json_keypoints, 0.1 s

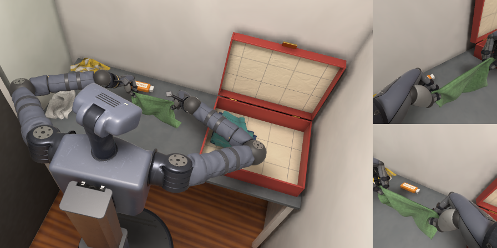R 523 -123 172, 0 42 -91, 100 1 0, 0, tips 15 37 125, 21 51 126, 8 48 126, -12 47 122, -28 49 109. L 544 67 172, -7 -37 -93, -98 20 0, 0, tips 16 -38 125, 22 -50 126, 4 -48 126, -12 -47 122, -28 -49 109. Base. Camera -425 -290 1484, 55 6 -83, 20 -98 7
{"right": {"points": [523.5, -173.6, 281.0, 513.1, -122.9, 172.3, 533.1, -122.7, 172.3], "thumb": [15.1, 36.6, 125.2], "index": [21.1, 51.1, 125.9], "middle": [7.7, 47.6, 125.7], "ring": [-12.1, 46.6, 122.0], "little": [-28.0, 49.4, 109.5]}, "left": {"points": [552.6, 111.5, 282.9, 534.1, 69.1, 171.7, 553.7, 65.1, 171.8], "thumb": [16.2, -38.1, 124.9], "index": [22.5, -50.4, 125.7], "middle": [4.0, -48.5, 126.3], "ring": [-12.5, -47.1, 121.7], "little": [-27.8, -49.2, 109.5]}, "base": [0.0, 0.0, 0.000]}

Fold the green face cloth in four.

{"right": {"points": [507.9, -171.8, 266.8, 497.3, -121.0, 158.1, 517.3, -120.9, 158.1], "thumb": [19.8, 71.8, 107.6], "index": [19.0, 30.0, 115.8], "middle": [4.7, 37.6, 119.8], "ring": [-12.1, 46.5, 122.0]}, "left": {"points": [537.2, 112.4, 268.4, 518.3, 70.1, 157.3, 538.0, 65.9, 157.4], "thumb": [19.0, -72.1, 108.2], "index": [18.5, -31.1, 116.9], "middle": [5.0, -38.3, 120.2], "ring": [-12.5, -47.3, 121.7], "little": [-27.8, -49.3, 109.5]}}
